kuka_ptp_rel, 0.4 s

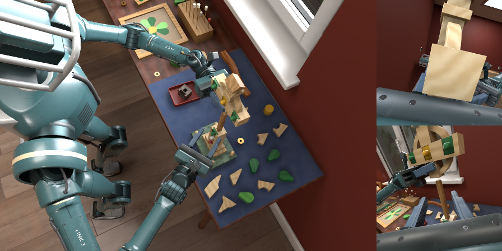R joints 59 71 -78 121 -107 -9 0, 488 -142 315, 64 77 -2, 77 -64 0, 50. L joints 48 20 -46 90 -60 26 -66, 551 -69 372, 31 -93 19, -95 -31 0, 31. Torso joints 417. Base. Camera 317 -513 1284, 10 39 -91, 99 -14 5

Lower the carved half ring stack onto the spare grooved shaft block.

L: PTP_REL {A1 -1.78, A2 -0.50, A3 1.04, A4 -0.66, A5 0.52, A6 1.13, A7 -2.34}
L: GRIP(22.3)
